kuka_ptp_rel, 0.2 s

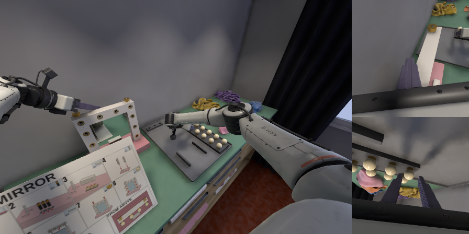R joints 81 29 -109 57 -136 76 -71, 666 -445 68, 34 -69 -64, 90 44 0, 43. L joints 105 -19 129 35 105 64 -77, 763 26 291, 48 -63 -61, -79 -61 0, 0. Torso joints 397. Base. Head -30 33. Camera 146 -45 567, 73 -42 -54, -50 -87 0

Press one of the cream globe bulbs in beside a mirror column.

R: PTP_REL {A1 -0.09, A2 -0.09, A3 0.01, A4 -0.36, A5 0.02, A6 -0.22, A7 -0.13}
